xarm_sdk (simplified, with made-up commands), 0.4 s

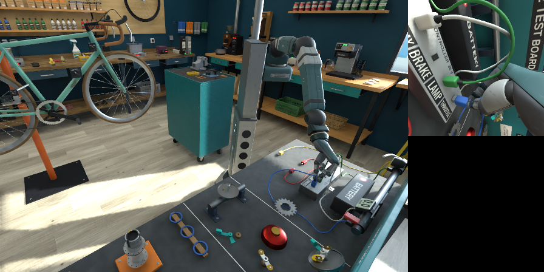R 36 -768 87, -49 -40 -78, 63 -77 1, 0, tips 14 42 124, 17 51 125, 6 43 69. Base. Camera -407 -1373 597, 1 87 -49, 100 0 2
arm.set_servo_cartesian([36.4, -768.2, 87.2, 179.6, 39.1, 39.1])
arm.set_gripper_position(0)
arm.move_thumb(14.3, 41.8, 124.1)
arm.move_index(16.7, 50.9, 125.5)
arm.move_middle(6.2, 43.4, 68.6)
base.move(0.0, 0.0, 0.0)

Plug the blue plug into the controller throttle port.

arm.set_servo_cartesian([34.9, -767.9, 79.1, 179.9, 39.1, 39.1])
arm.set_gripper_position(2)
arm.move_thumb(19.1, 70.0, 110.0)
arm.move_index(22.7, 22.8, 109.8)
arm.move_middle(6.2, 43.5, 64.2)
